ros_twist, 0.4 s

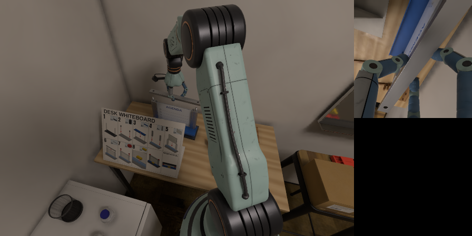R 501 -241 270, -1 0 -100, 43 -90 -1, 45, tips 0 -17 148, 32 20 148, -31 21 147. Base. Camera 29 159 805, 50 -44 -75, -66 -75 0

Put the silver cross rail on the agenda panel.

twist: {linear: {x: 0.012, y: 0.003, z: -0.050}, angular: {x: 0.00, y: -0.01, z: 0.09}}
gripper: {position: 0.030}
thumb: {thumb_x: 0.000, thumb_y: 0.000, thumb_z: 0.000}
index: {index_x: 0.000, index_y: 0.000, index_z: 0.000}
middle: {middle_x: 0.000, middle_y: 0.000, middle_z: 0.000}
cmd_vel: {linear: {x: 0.000, y: 0.000}, angular: {z: 0.000}}
